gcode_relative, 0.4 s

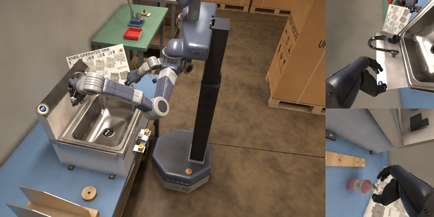R 405 -3 887, 37 -38 -85, 71 71 0, 47, tips 15 16 125, 24 78 125, 6 78 125, -10 40 66, -22 39 59. L 459 560 1214, 54 20 -82, -47 88 -10, 37, tips 15 -21 124, 24 -73 125, 6 -73 125, -10 -41 66, -22 -39 60. Base. Camera -91 1251 1927, 16 -71 -69, -97 -23 2

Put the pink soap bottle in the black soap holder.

T1 G91 G1 X4.2 Y-5.0 Z-22.5 A0.0 B0.0 C0.0 S46.9
T2 G91 G1 X0.0 Y0.0 Z0.0 A0.0 B0.0 C0.0 S37.2
